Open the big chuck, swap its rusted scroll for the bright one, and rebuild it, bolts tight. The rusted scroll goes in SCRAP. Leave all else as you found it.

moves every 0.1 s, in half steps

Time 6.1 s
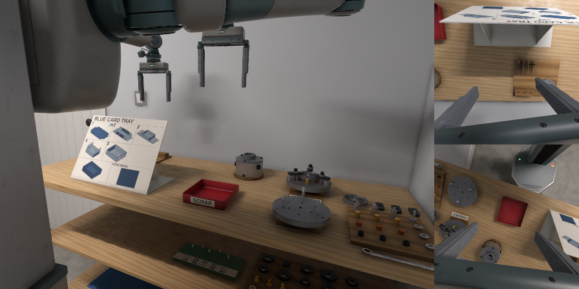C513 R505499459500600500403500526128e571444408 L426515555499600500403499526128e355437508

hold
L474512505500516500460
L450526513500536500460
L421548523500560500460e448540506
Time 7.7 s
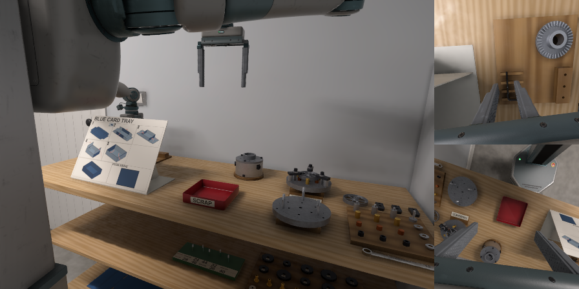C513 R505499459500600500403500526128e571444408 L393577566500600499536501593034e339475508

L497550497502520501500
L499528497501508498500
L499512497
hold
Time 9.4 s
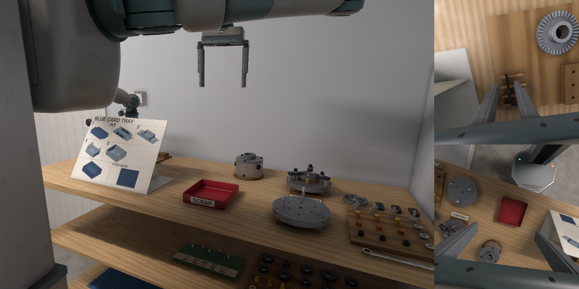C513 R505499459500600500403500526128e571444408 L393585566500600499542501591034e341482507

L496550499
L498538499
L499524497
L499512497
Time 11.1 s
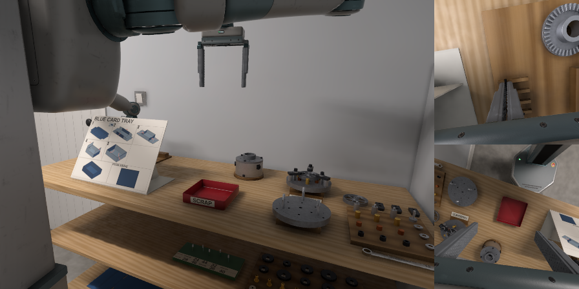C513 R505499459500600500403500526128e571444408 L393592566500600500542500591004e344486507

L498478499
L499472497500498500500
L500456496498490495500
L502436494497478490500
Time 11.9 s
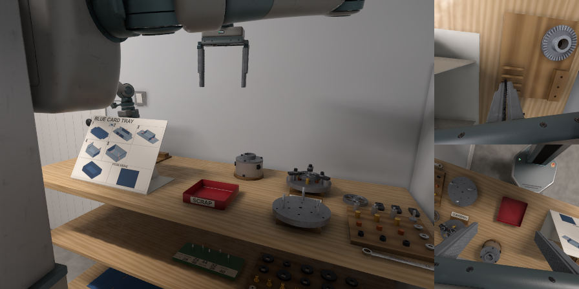C513 R505499459500600500403500526128e571444408 L394571564511599497517501599004e332474507

R472498511502532507460 L519350450481442476500e427430485
R447496527501564515460 L524354436479440477500e428434481
R422496543500594523460 L529362423475440476500e431444478
R407494552495612530460 L532370411474442477500e431452474
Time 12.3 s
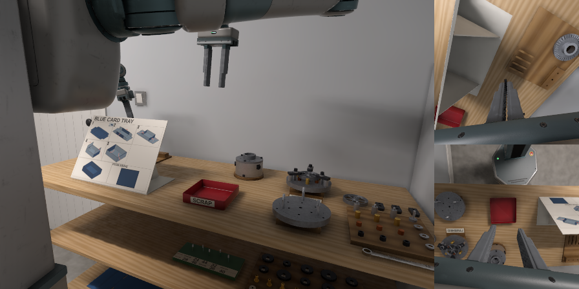C513 R496498464491600501420492560034e569443412 L399544553528596493479513597004e318461504

R399492556492620533476 L534380400472444479500e430458469
R399492556486622535500 L538388388470444478500e437460469
R399492556482622536500 L543400377465444478500
R399492556477622538500 L544410369464446478500
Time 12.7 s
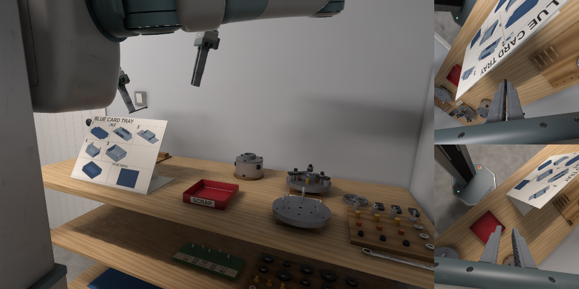C513 R479497475474596506481489598024e566442420 L405525535542590489451533581004e306454498

R398494555470620540500e476500546 L547420361463448479500
R399494558465618542500e474500546 L547428360460448481500
R398492555459616544500e472500545 L549436356458450482500
R399492556455614545500e471506547 L549442356456452481500e465482474
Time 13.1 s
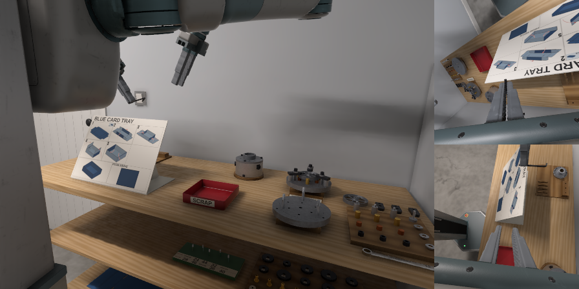C513 R462497484457590510549514586024e561441428 L413513512556582485435554553004e297450492

R399494556451610545500e470506546 L546450363458456482500e471488480
R399494556445608548500e469506548 L542456375461460485500e479490483
R400496554441604548500 L534468393466468487500e491494490
R400498554436600549500 L528474414472476489500
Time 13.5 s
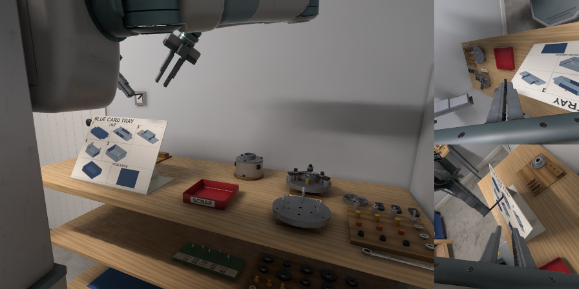C513 R445496494442580514579552533024e556441436 L420507492566573483431568525004e292447489

R404510549438588545500 L518484447
R406524543446574541500 L508492473491494496500
R418540531464548527500
R432548521482526514500
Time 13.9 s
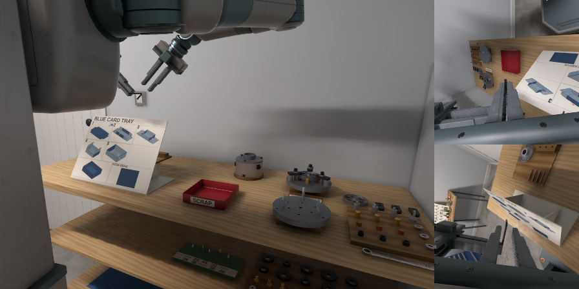C513 R430501502432571517569570484024e549444445 L421505487568570481432571517004e291447488

R448544512 L501498496
R461536507
R478522502
R490510498502500501476
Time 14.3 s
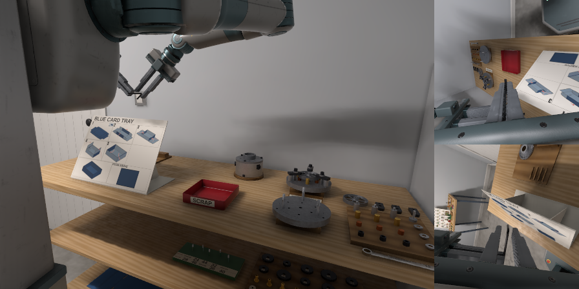C513 R423507503432571518568571481024e543446451 L421505487569570481432571518004e291447488

R499502497
hold
hold
R501498498500500500500
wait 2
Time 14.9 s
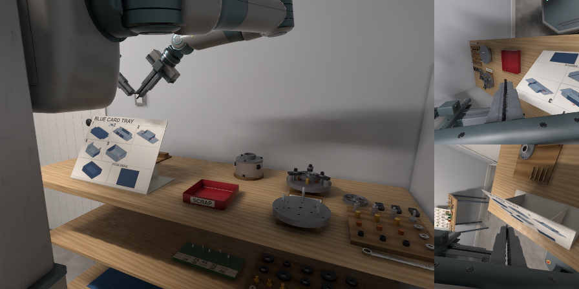C513 R423507504431570518568571482005e543447451 L421505487569570481432571518004e291447488

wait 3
R502496494 L504500495
hold
hold
R500496494
hold
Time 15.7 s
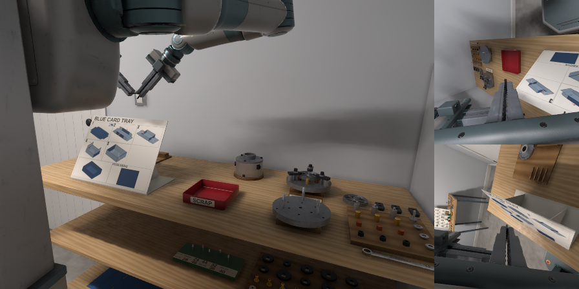C513 R423507503431571518568571482005e543446450 L421505487569570481432571518004e291447488

R500496496
hold
L503502499502500501524
hold
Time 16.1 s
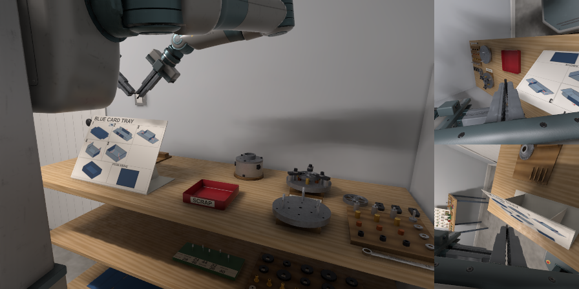C513 R423507503431570518568571482005e543446450 L421505487569570481432571518022e291447488

hold
L501498496
L494490500
L480478501
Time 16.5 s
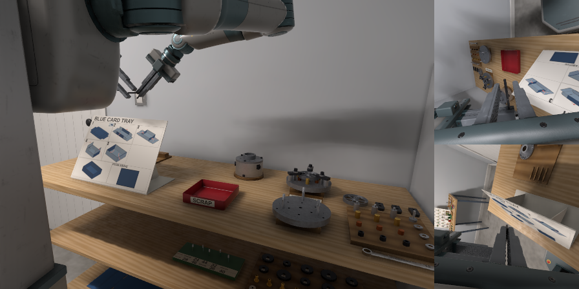C513 R423507503431570518568571482005e543446450 L421505487568571482432571518028e292447488

L467464507
L457454507
R512492496496502499500 L459458508515516501500
R535482498491508496500e512484485 L471474504542546501500
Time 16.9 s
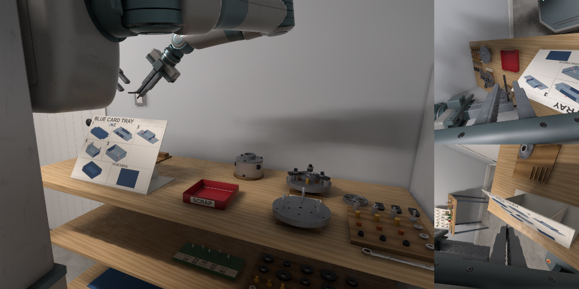C513 R423506503432571518568571481005e544446450 L415499489568571482432571521028e286446484

R571476506482516491500e521472474 L485490501568574500500
R607480517475524486500e531470463 L496502500581590501500
R634490530470530484500e532478461 L498506499583598502490
R648498539468534483500e529482464 L498508499582602504500e539488528
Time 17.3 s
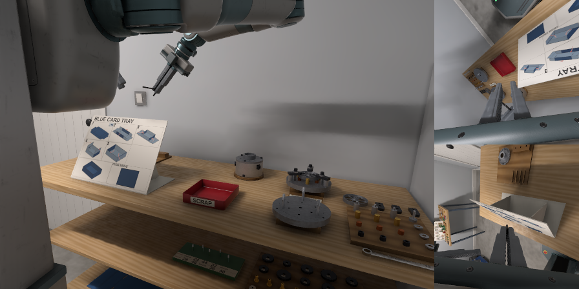C513 R438503506438577516569563464005e548442444 L413498489560579483455550574018e289445486

R654508546467536481500 L498508499578604504500e541488528
R654516550467538479500 L496506500573606504500e543484527
R653524552470540478500 L496506500569608505500
R651532553472542479500 L494506500566612506500
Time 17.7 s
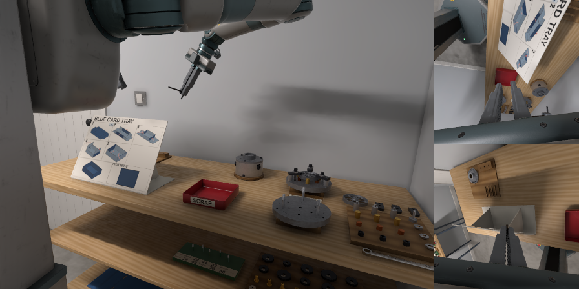C513 R468507516452587512563544436005e552439440 L412500490547588487520504598018e295443490

R650536555473544477500 L496506499563614509500
R649544557474544477500 L496506499558616509500e549492529
R648552556475544476500 L496506499554618510500
R644560555478544474500 L494506500550620510500
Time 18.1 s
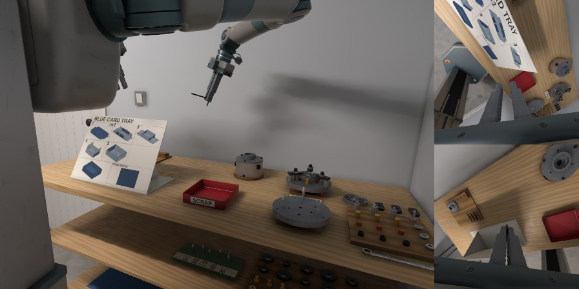C513 R493514525465593508548525416005e551439441 L411501490534594490577478560018e303442495

R638570553480546473500 L494506500545620511500e551492524
R633580551482546474500 L494504500542622514500
R623596547484546475500 L494504500537622514500
R610610542487546473500 L494504498533624515500e553496523
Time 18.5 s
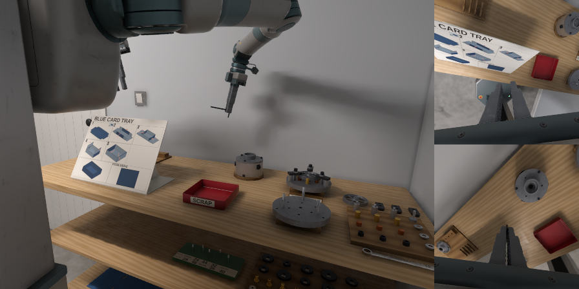C513 R513526533478598505530511405005e546443447 L410502490522597494598478498018e311440499

R592622535489546472500 L494504500528626515500
R569624526491542473500 L494504500523626517500
R547616516492538476500 L494502500521628519500e554498521
R527600508495530481500 L494504498516628521500
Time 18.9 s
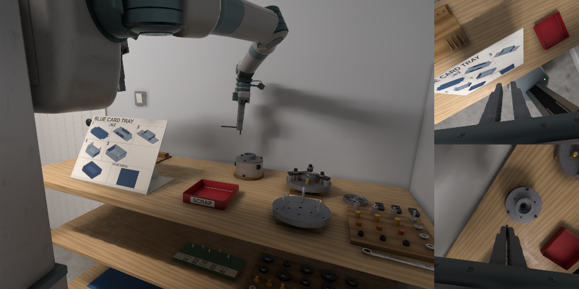C513 R527549539495600501503501400005e539453455 L410503491507600498564494423018e320440502

R512580502497522486500 L494502498511604517500
R504560500499512491500 L497500497505564510500
R501540496
R497520497501502498500
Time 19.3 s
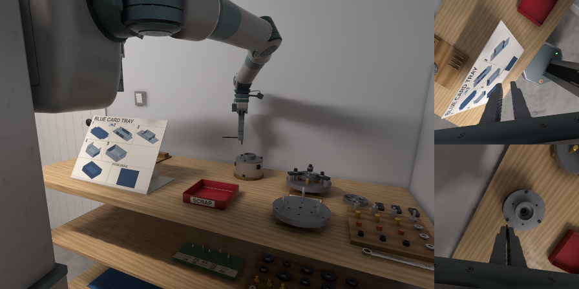C513 R529559539500600500496500400005e535460459 L409504491500600500531500405018e325440504

hold
L499500497500500500500
R499498497
hold
L499498497
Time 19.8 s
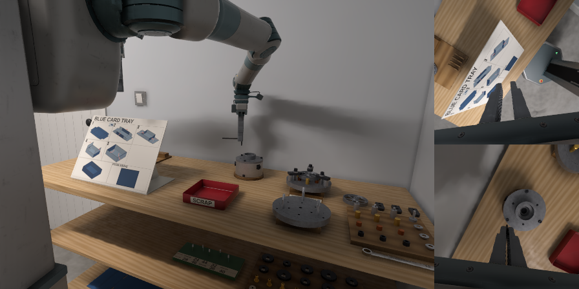C513 R528560539500600500495500400005e535460459 L409504491500600500531500405018e325440504

hold
R497496497 L496496499
L494496498
R497496497
hold
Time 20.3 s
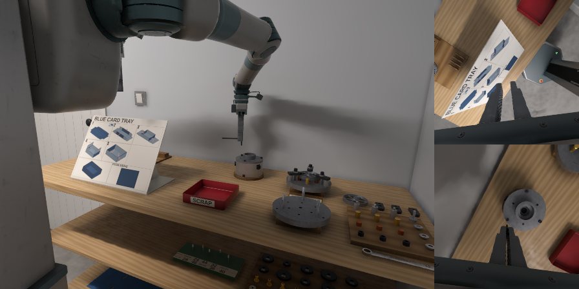C513 R528560539500600500495500400005e535460459 L409504491500600500531500405018e325440504

hold
hold
R500512496
R501528496
R501544496
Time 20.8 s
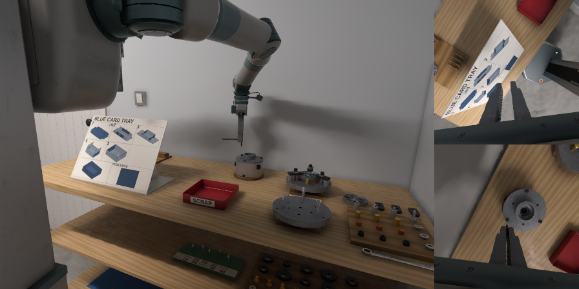C513 R528561539500600500495500400005e534461459 L409503491500600500531500405018e325440504

R501546498
R499538497
R499524497
R500512496
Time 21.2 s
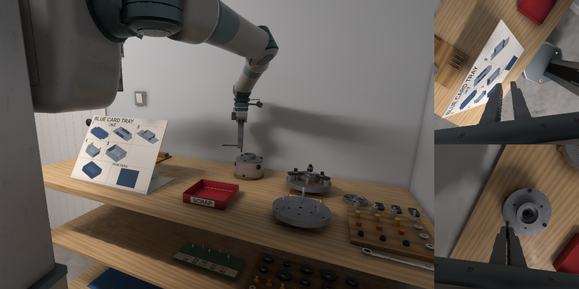C513 R528569539500600500495500400005e533466460 L409504491500600500531500405018e325440504

hold
hold
hold
R501500496
R501502496
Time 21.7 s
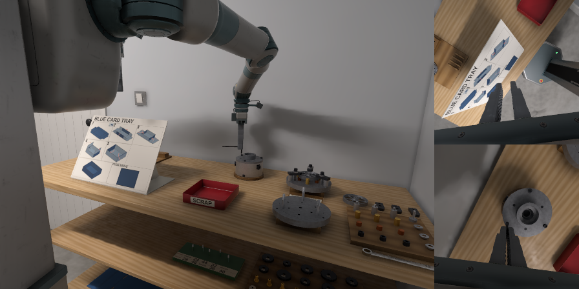C513 R529569539500600500495500400005e533467460 L409503491500600500531500405018e325440504

R501506496
R501508496
R499506497500494500500
R499502497500490500500
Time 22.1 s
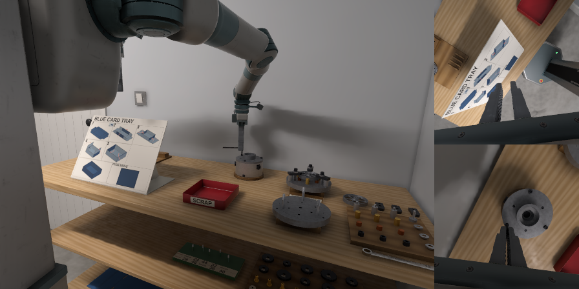C513 R529571539500600500496500400005e533468460 L409503491500600500531500405018e325440504

R497500497502486501500e490504509
R497500497502484501500
R497498497503484499500
R498496495501484498500
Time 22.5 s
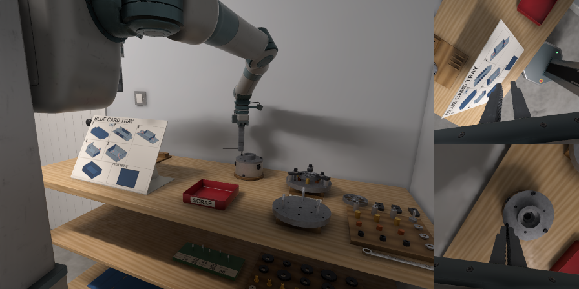C513 R529571538500600500505500400005e533467460 L409503491500600500531500405018e325440504

R498496493500484500500
R500496494500482500500
R500496496499476502500
R500496496500472500500
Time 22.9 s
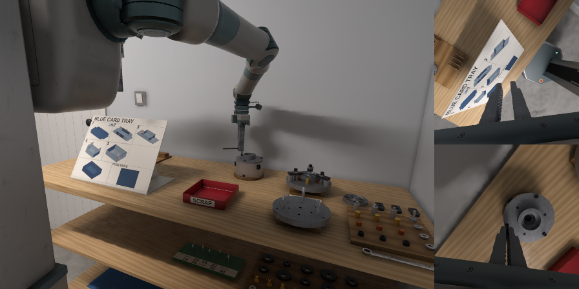C513 R529571538500600500516500401005e533467460 L409504491500600500531500405018e325440504

R500496496500468500500
R500496496500468500500
R500496496500476500500
hold
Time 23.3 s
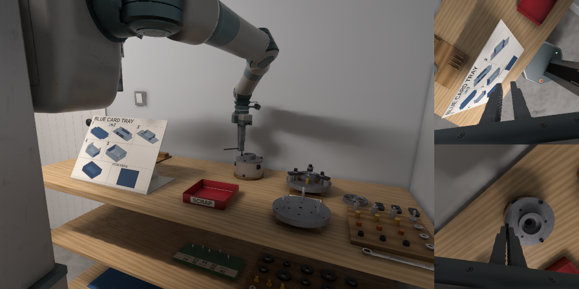C513 R529571538500600500533500406005e533468460 L409503491500600500531500405018e325440504

hold
hold
R498496495500466500500
R498496493500440500500
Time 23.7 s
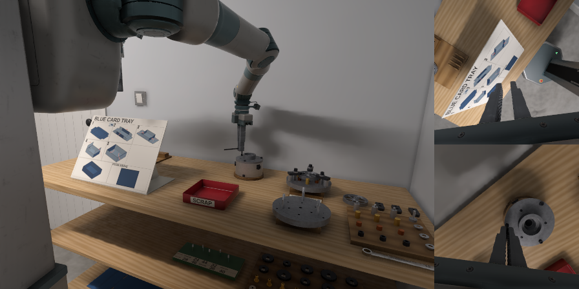C513 R529571538500600500538500408005e534468460 L409503491500600500531500405018e325440504

R496496494500442500500
R496496494502466501500
hold
hold
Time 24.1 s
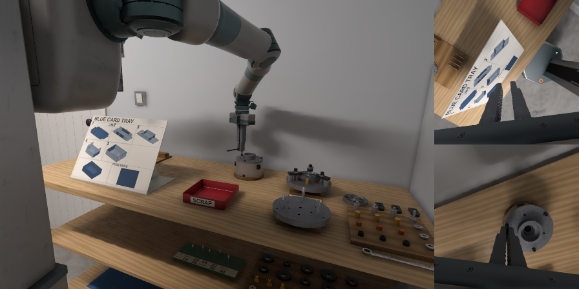C513 R529571537500600501561500420005e535468459 L409503491500600500531500405018e325440504

hold
R498496495498466499500
R498496493498430499500
R501496492500402500500
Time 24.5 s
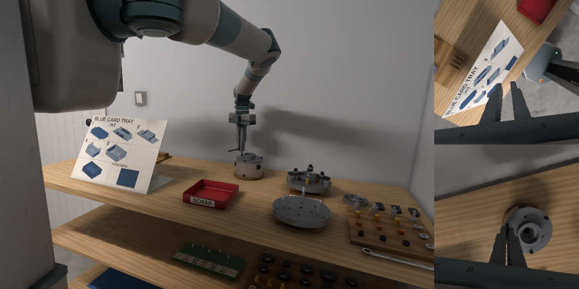C513 R529571537500600500568500427005e535468459 L409504491500600500531500405018e325440504

R503496493499394502500
R502496494499392502500
R504496495499392502500
R504496495500390500500
